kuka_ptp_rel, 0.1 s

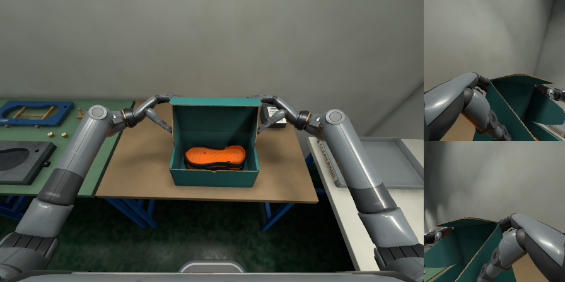R joints 9 36 -3 105 102 -48 -6, 583 -148 276, 2 90 -44, 89 18 41, 96, tips 17 -14 121, 29 104 124, 6 107 125, -18 106 121. L joints 12 35 -6 102 102 -49 -7, 590 127 271, -3 -89 -45, -88 23 -40, 96, tips 16 13 122, 29 -105 124, 6 -107 125, -18 -107 121. Torso joints 763. Base. Head 0 52. Camera 128 0 710, 62 0 -79, 0 -100 0

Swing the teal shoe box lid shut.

R: PTP_REL {A1 -1.54, A2 -2.25, A3 1.50, A4 -0.08, A5 2.33, A6 -1.32, A7 -6.47}
R: SET_index({index_x -0.6, index_y 1.4, index_z -0.8})
L: PTP_REL {A1 -1.61, A2 -1.62, A3 1.34, A4 0.11, A5 1.85, A6 -1.17, A7 -5.72}
